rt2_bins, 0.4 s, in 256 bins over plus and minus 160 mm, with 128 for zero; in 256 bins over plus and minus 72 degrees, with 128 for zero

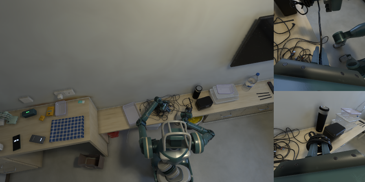R 448 -270 187, 77 -50 -39, -36 -85 39, 14. L 468 -67 154, -34 -58 -74, -86 51 0, 5. Base. Camera -318 226 1998, 51 2 -86, -8 -99 -7

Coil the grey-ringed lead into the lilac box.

0 128 127 127 128 128 128 254 128 128 128 128 128 128 255 128 128 128
